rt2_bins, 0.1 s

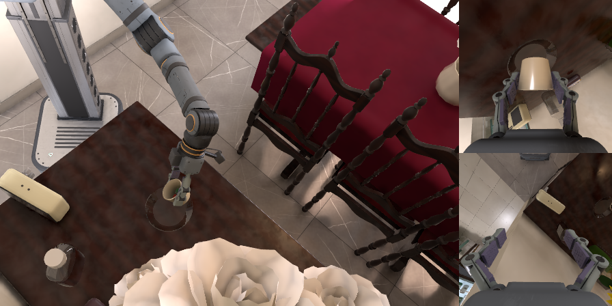R 608 21 408, 0 0 -100, 0 100 0, 106. L 619 481 86, 45 -27 -85, 89 24 40, 61. Camera 965 471 1051, -43 15 -89, 6 99 14

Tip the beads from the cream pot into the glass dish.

0 128 128 128 128 128 128 0 133 131 127 136 125 131 131
